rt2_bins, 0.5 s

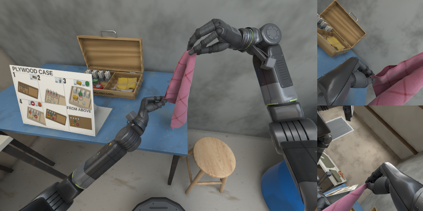R 502 -106 395, 6 86 -51, -29 51 81, 0, tips 12 43 124, 21 49 125, 4 52 126, -13 47 122, -27 49 109. L 517 -22 169, 45 -89 -4, -89 -45 -8, 0, tips 14 -41 125, 21 -54 127, 4 -51 126, -13 -47 122, -28 -49 109. Base. Head 0 42. Camera 115 0 560, 69 0 -73, 0 -100 0

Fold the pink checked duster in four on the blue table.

0 127 125 124 134 126 122 255 128 128 128 128 128 128 128 128 128 128 128 128 128 128 128 126 144 133 153 131 122 255 128 128 128 128 128 128 128 128 128 128 128 128 128 128 128 128 128 128 128 128
